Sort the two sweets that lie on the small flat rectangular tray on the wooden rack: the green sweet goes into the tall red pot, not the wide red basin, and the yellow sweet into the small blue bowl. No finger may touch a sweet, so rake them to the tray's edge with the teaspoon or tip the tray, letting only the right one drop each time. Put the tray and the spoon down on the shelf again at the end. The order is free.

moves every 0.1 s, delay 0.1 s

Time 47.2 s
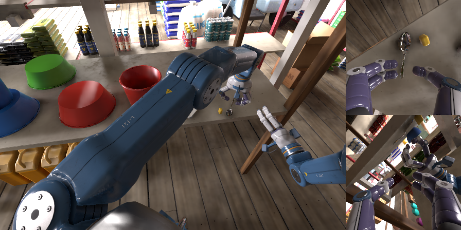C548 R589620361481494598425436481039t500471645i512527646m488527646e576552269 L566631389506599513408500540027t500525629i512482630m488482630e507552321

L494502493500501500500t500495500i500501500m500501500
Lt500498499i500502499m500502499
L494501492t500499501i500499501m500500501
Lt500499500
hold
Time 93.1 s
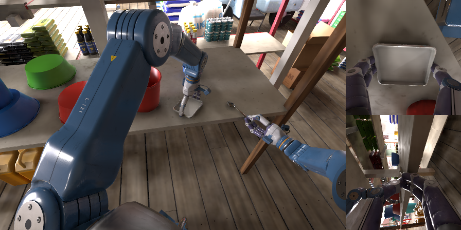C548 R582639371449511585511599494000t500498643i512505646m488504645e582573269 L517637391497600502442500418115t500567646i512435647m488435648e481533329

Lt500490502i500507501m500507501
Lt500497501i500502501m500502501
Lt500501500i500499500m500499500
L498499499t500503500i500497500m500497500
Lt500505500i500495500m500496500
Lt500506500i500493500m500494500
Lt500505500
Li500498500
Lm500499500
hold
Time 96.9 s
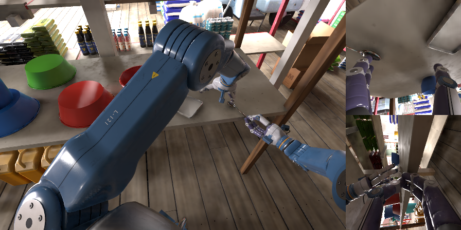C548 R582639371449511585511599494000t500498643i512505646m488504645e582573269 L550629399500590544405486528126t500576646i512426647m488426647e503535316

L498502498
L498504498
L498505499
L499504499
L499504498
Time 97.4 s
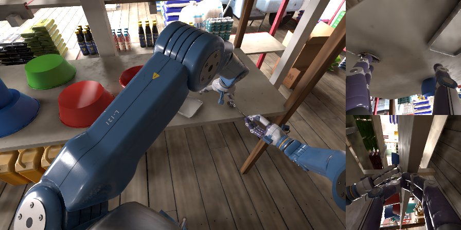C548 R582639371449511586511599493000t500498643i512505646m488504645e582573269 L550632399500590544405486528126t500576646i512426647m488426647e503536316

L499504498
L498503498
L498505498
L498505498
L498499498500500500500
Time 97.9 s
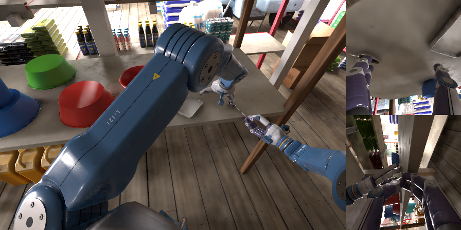C548 R582639371449511586511599494000t500498643i512505646m488504646e582573270 L550633399501590544405488528126t500576646i512426646m488426647e503537317

L498499498500500501500m500500499
hold
hold
Lm500499500
hold
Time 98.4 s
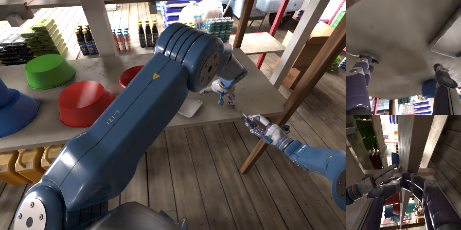C548 R582639371449511586511599494000t500498643i512505646m488504646e582573269 L550633399501590544405487528126t500576646i512426647m488426646e503537317

Rt500499501i500499500m500499500
Rm500501500
Rt500499500 L498500498500501502500
hold
L498501498501501502500
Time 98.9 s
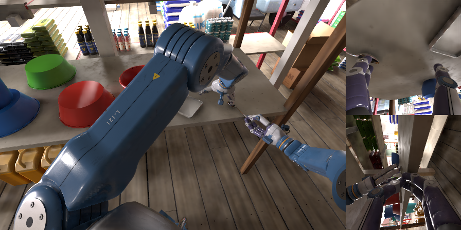C548 R582639371449511586511599494000t500497644i512505646m488505646e582573269 L550633399500590544405486528126t500576646i512425646m488426647e503537317

Rm500499500 L497502500
L496502502i500502501
L493501505
L492501507500500501500i500505502
L491500508
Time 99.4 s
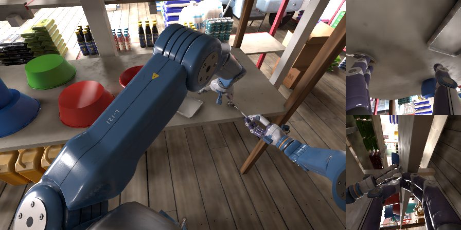C548 R582639371449511586511599494000t500496644i512505646m488504646e582573269 L548633401500590544405486528126t500576646i512422645m488426647e502538319

L491500508i500507503
L490500508
L490500508i500508503
Rt500503499i500497499m500499499 L491500508i500509503
L493501506i500510503
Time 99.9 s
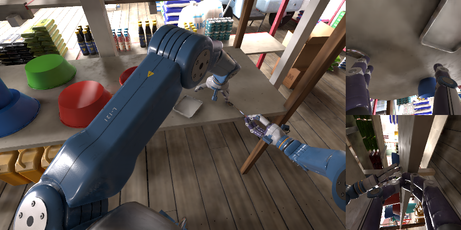C548 R582639371449511586511599494000t500496644i512505646m488504646e582573269 L545633406500590544405486529126t500576646i512424646m488426647e499539322

Ri500498499m500498499 L494501504
hold
hold
Li500505502
Li500504502
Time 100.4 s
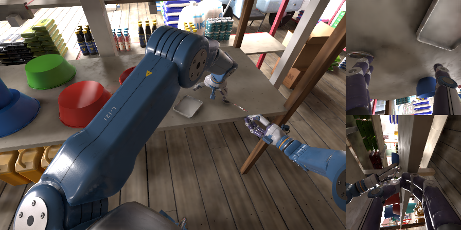C548 R582639371449511586511599494000t500497644i512505646m488504645e582573269 L544633408500590544405486528126t500576646i512428647m488426647e498539323

hold
R498498497t500501500i500500499m500499500 L497500499i500503502
R499498495 L496500501i500502502
R500498493i500499500 L495500503i500502501
R502498489i500499500m500499500 L494500504i500502501
R504497485t500499501i500500501m500501501 L493500505
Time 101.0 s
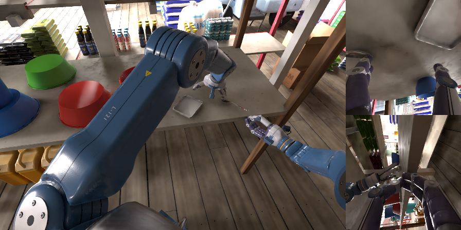C548 R583639369450511586511599493000t500497644i512505646m488505646e583571269 L542633409500590544405486528126t500575646i512427648m488426647e498540323

R506496481t500481507i500518506m500518506 L493499504i500502500
R507495478t500454508i500542507m500538507 L495498502i500502500
R509493476t500441503i500562500m500560501 L497497500
R510492476t500447495i500550496 L498496499
R511491475t500467493i500533493m500536493 L498495498i500499500
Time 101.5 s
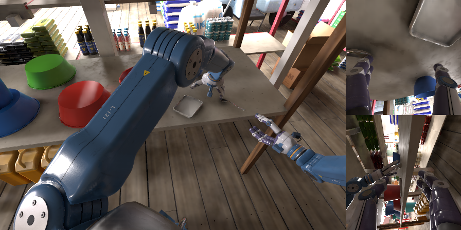C548 R587637359450511586511599493084t500449652i512552653m488548653e586565266 L541633411499590544405485528126t500575646i512428647m488426647e497540324

R511489474500500500500t500483495 L498495498
R511489473 L498494498
R512488473t500498499 L498491498i500499500
R512489473 L498487498
R512489474 L498482497500500500500
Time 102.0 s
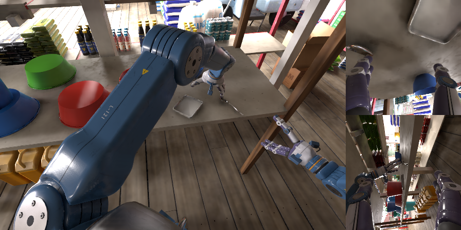C548 R594632346450511586511599493126t500425646i512574647m488573647e593556259 L541630411499590544405485528126t500575646i512427647m488426647e496539324

R511490476 L498476495499500499500
R508491480 L497470493499500498500
R505494486 L496465490498500497500
R503496491 L495463489497500496500
L495461488496500495500
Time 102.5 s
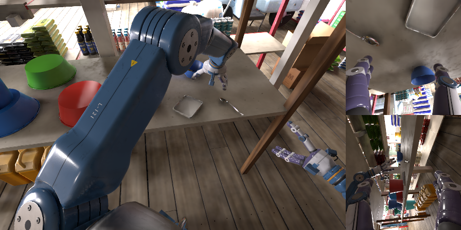C548 R599628336450511586511599493126t500425646i512574647m488573647e600551252 L540615408502591542405489529126t500575646i512426647m488426647e493531320

L495462488496499495500
L495467488497499496500
R499499498 L496473490498500497500
L497480493498500498500
L497487495
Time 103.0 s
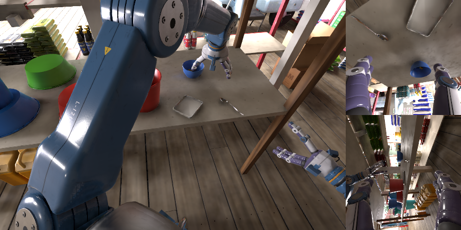C548 R599628336450511586511599493126t500425646i512574647m488573647e600550251 L539597403509593537404498529126t500575646i512426647m488426647e486519315

L498494497499500499500
hold
hold
hold
L498499498
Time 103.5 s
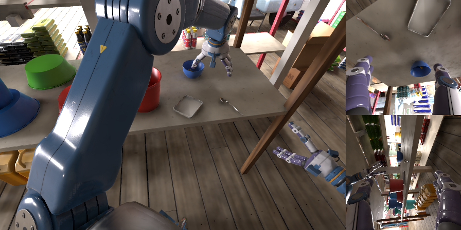C548 R599628336450511586511599493126t500425646i512574647m488573647e600550251 L539596403510593536404499529126t500575646i512426647m488426647e485518314

hold
hold
hold
hold
hold
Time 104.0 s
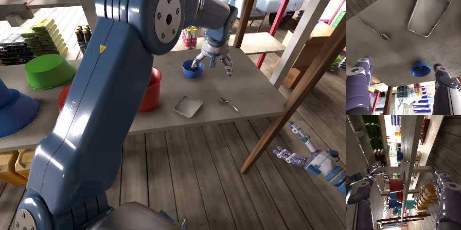C548 R599628336450511586511599493126t500425646i512574647m488573647e600550251 L539596402510593536404499529126t500575646i512426647m488426647e485518314

done
